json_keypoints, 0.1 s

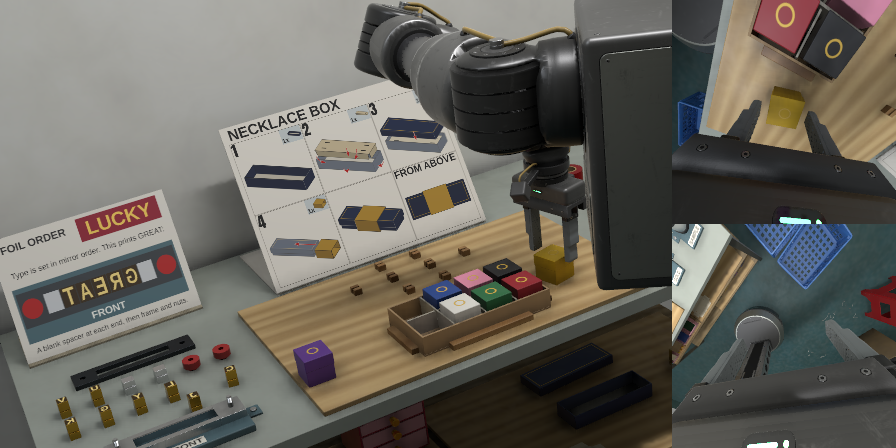R 445 -389 381, 0 0 -100, 0 -100 0, 110. L 505 222 63, 0 0 -100, 68 74 0, 62. Base. Camera -1021 213 832, 89 20 -41, 15 -98 -16
{"right": {"points": [444.7, -388.6, 500.7, 444.7, -323.6, 380.7, 444.7, -453.6, 380.7]}, "left": {"points": [505.4, 221.8, 183.1, 533.0, 252.4, 63.2, 477.8, 192.1, 63.0]}, "base": [0.0, 0.0, 0.000]}

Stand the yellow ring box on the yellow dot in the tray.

{"right": {"points": [444.6, -388.3, 500.9, 444.6, -323.3, 380.9, 444.6, -453.3, 380.9]}, "left": {"points": [505.3, 221.8, 175.6, 533.2, 252.3, 55.8, 478.0, 192.0, 55.5]}, "base": [-0.1, 0.0, 0.000]}
